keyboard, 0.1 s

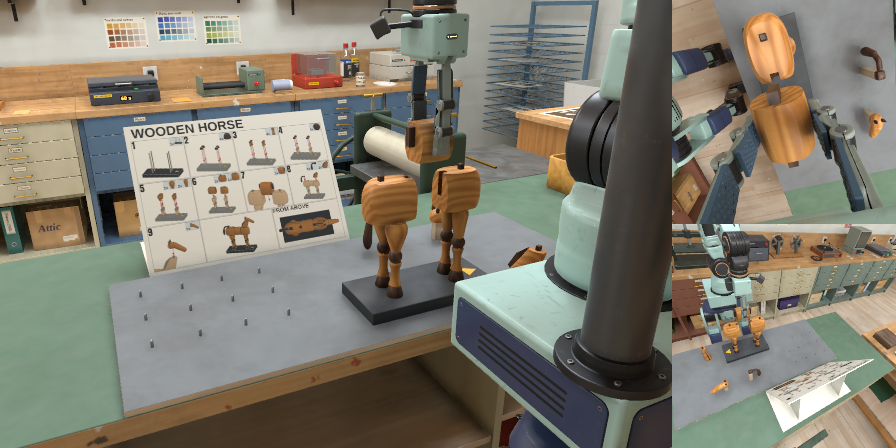R 144 194 860, 1 100 0, -40 0 92, 54. Base. Camera 479, -1 37 93, 100 2 0

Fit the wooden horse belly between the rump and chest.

> a1 f4 s1 x10
